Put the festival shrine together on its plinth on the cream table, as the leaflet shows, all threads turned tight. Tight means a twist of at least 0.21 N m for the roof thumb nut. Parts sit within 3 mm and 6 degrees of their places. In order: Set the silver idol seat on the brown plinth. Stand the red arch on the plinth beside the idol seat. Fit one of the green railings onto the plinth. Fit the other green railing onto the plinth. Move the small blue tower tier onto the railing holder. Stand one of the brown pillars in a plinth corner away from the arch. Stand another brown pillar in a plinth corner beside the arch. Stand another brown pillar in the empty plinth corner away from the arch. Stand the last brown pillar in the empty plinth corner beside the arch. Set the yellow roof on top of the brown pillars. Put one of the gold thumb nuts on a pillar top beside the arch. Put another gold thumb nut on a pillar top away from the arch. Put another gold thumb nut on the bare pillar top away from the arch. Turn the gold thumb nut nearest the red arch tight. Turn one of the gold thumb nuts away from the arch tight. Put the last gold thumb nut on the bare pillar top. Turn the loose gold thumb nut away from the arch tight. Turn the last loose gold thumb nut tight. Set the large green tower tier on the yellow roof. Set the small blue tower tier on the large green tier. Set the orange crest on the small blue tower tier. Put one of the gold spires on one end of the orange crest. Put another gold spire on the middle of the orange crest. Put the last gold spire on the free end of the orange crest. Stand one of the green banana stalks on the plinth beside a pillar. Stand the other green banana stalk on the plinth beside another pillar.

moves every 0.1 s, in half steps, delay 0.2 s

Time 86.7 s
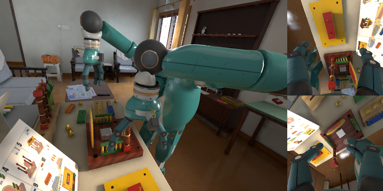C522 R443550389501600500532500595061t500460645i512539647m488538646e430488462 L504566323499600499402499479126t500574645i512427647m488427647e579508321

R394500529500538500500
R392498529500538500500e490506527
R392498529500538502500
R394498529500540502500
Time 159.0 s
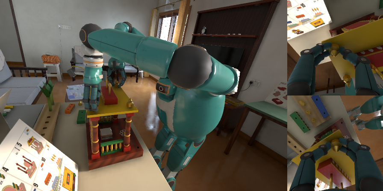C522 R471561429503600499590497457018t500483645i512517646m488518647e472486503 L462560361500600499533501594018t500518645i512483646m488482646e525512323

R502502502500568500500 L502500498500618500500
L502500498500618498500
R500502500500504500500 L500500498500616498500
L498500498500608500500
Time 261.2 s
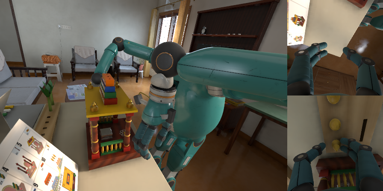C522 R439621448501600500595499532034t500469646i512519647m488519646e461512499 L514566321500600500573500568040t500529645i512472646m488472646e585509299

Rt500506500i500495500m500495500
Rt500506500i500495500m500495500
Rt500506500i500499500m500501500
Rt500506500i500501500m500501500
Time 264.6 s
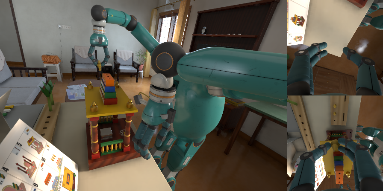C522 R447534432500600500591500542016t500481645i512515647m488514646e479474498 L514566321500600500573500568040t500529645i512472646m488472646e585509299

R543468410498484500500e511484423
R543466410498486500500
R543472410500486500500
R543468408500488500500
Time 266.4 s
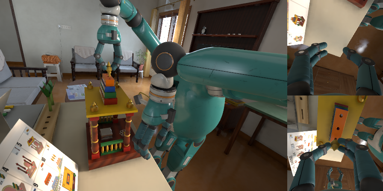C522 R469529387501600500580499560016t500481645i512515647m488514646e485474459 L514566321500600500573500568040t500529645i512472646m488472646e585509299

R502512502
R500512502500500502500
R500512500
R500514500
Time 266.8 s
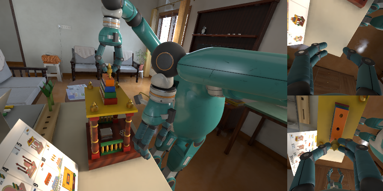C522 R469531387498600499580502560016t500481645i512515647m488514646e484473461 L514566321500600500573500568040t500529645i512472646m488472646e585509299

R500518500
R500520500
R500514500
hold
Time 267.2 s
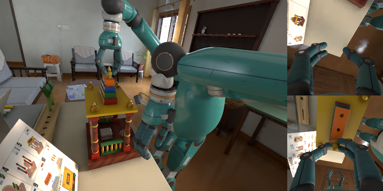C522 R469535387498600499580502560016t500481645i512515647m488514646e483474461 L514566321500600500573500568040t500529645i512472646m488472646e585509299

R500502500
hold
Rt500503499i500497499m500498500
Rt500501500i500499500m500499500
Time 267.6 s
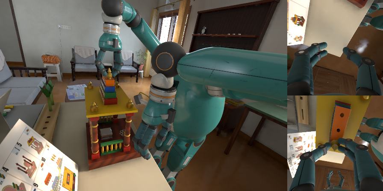C522 R469535387498600499580502560016t500481645i512515647m488514646e483474461 L514566321500600500573500568040t500529645i512472646m488472646e585509299

R500500500t500499500i500501500m500501500
R500498500t500497500i500502500m500502500
R500494500t500496500i500504500m500504500
R500474500t500495500i500505500m500505500e512486498
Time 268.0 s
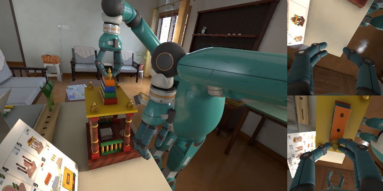C522 R469535387498600499580502560019t500480646i512516647m488516647e483474461 L514566321500600500573500568040t500529645i512472646m488472646e585509299

R500452502t500489500i500514500m500513500
R493438515t500485500i500518500m500517500
R484442534500502500500t500489500m500515500
R472476560500504500500
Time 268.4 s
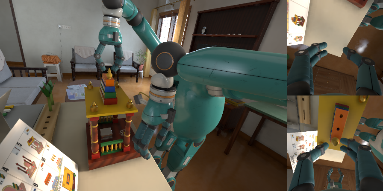C522 R468525389498600499580502560046t500467646i512530647m488529647e486471462 L514566321500600500573500568040t500529645i512472646m488472646e585509299

R462518581500504498500
R457544588500506498500
R460552587500508500500
R462560583502508500500
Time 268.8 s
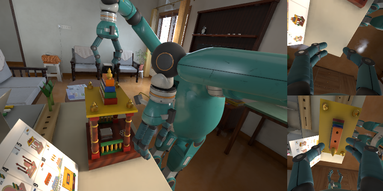C522 R461527403498600499582502558055t500464646i512536647m488535647e482471476 L514566322500600500573500568040t500529645i512472646m488472646e585509299

R465566577502508498500e483518564
R466570573500510498500
R466574571500510500500
R467580568500512500500
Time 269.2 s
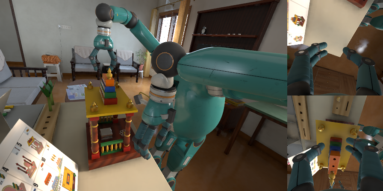C522 R454541421499600499585501552055t500464646i512536647m488535647e477475492 L514566321500600500573500568040t500529645i512472646m488472646e585509299

R469580564500512498500
R470584562500512498500
R472584560502510500500e488532537
R474588559502510500500e489530529
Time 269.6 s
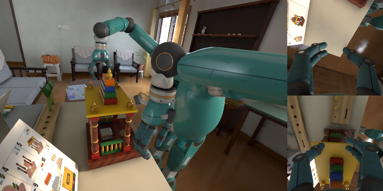C522 R447559435500600499590501545055t500464646i512536647m488535647e474483503 L514566321500600500573500568040t500529645i512472646m488472646e585509299

R475586555500510500500e489532529
R473590556500510498500e487538528
R475590555500508498500e486540522
R475590555500506500500
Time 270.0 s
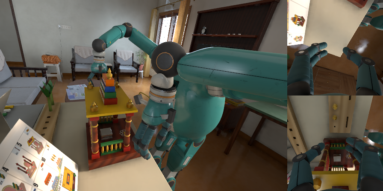C522 R441578447501600500593499538055t500464646i512536647m488535647e471490509 L514566321500600500573500568040t500529645i512472646m488472646e585509299

R476594549500506500500
R479596539500506500500
R485590530
R493570517500502502500
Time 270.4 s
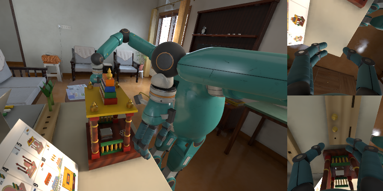C522 R436598458501600500594499533055t500464646i512536647m488535647e468500512 L514566321500600500573500568040t500529645i512472646m488472646e585509299

R497548506
R500526500
hold
hold
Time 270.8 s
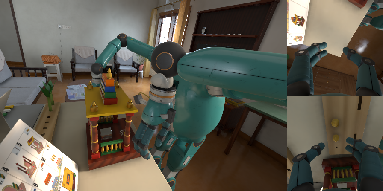C522 R435610460501600500595499533055t500464646i512536647m488535647e465505511 L514566321500600500573500568040t500529645i512472646m488472646e585509299

hold
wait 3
R502516500t500509500i500491500m500491500e497500491
R502532500t500512500i500487500m500488500
R502538500t500502499i500498499m500499499
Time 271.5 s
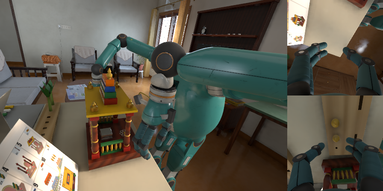C522 R435610460500600500595500533055t500464646i512536647m488535647e465506510 L514566321500600500573500568040t500529645i512472646m488472646e585509299

R500536500t500505499i500495499m500495499
R500532500t500504500i500496500m500496500
R500528500t500504500i500496500m500497500
R500516500t500504499i500496499m500497499
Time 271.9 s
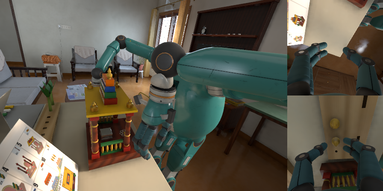C522 R436619460501600500595499533037t500473645i512527647m488527646e463510507 L514566321500600500573500568040t500529645i512472646m488472646e585509299

Rt500501500i500498500m500498500
R500500500t500503500i500497500m500498500
Rt500503500i500497500m500497500
Rt500503500i500496500m500497500
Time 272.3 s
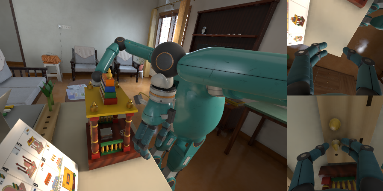C522 R436621460500600500595500533029t500477645i512523647m488524646e463511507 L514566321500600500573500568040t500529645i512472646m488472646e585509299

Rt500504500i500495500m500496500
Ri500495500m500496500
Rt500504500i500495500m500496500
Rt500504500i500495500m500496500
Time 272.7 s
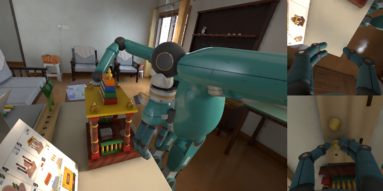C522 R436621460500600500595500533021t500481645i512518647m488519646e463511507 L514566321500600500573500568040t500529645i512472646m488472646e585509299

Ri500495500m500496500
Rt500499501i500500499m500496501
Rt500501500i500498499m500499500
Rt500505498i500496498m500498499
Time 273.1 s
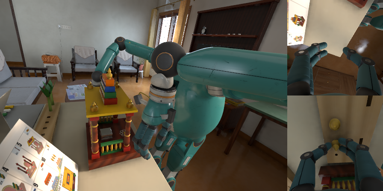C522 R436621460500600500595500533018t500482646i512516647m488516647e463511507 L514566321500600500573500568040t500529645i512472646m488472646e585509299

Rt500504498i500497499m500500499
Rt500504498i500497499m500499499
Rm500498499
Rt500503499
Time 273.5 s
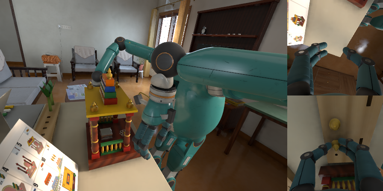C522 R436621460500600500595500533017t500483645i512516646m488517646e463511507 L514566321500600500573500568040t500529645i512472646m488472646e585509299

hold
hold
R500480500
R500454498
R503428492
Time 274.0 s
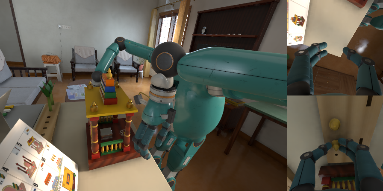C522 R436619460500600500595500533017t500483645i512516646m488517646e463510507 L514566321500600500573500568040t500529645i512472646m488472646e585509299

R508412487500498500500
R512404476500496500500
R516402466500494500500e518450499
R519404459500494500500t500504499i500496499m500497499e516452488
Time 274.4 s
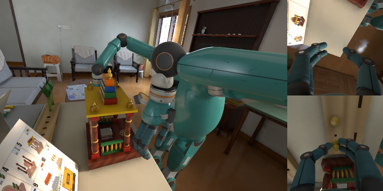C522 R437601457500600500594500534017t500483645i512516646m488517646e467501511 L514566321500600500573500568040t500529645i512472646m488472646e585509299

R520406455500492498500e515456484
R522404453500492498500
R522404453500490500500
R522404453500490500500
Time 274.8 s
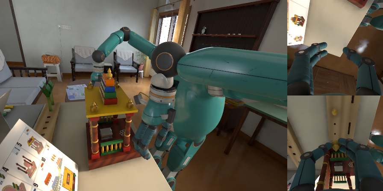C522 R441581447500600499592500539016t500483645i512515646m488517646e471491509 L514566321500600500573500568040t500529645i512472646m488472646e585509299

R522408453500490498500
R524408449500488498500
R525408447500488500500e517458460
R525412443500488500500e517460456
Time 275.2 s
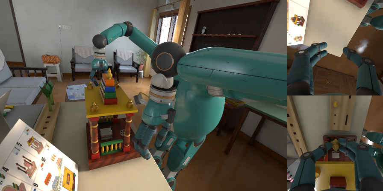C522 R446563439500600500589500545016t500483645i512515646m488517646e474483504 L514566321500600500573500568040t500529645i512472646m488472646e585509299

R526414441500490500500
R528418438500490500500
R529422434500490500500
R532426428500492500500
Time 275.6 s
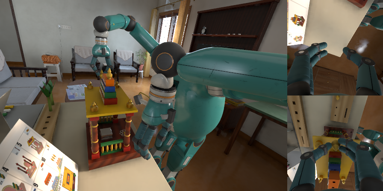C522 R452541424500600500585500553016t500483645i512515646m488517646e477476495 L514566321500600500573500568040t500529645i512472646m488472646e585509299

R535432425500492500500
R538440419500494500500
R538450417500494500500
R537478425e520492426
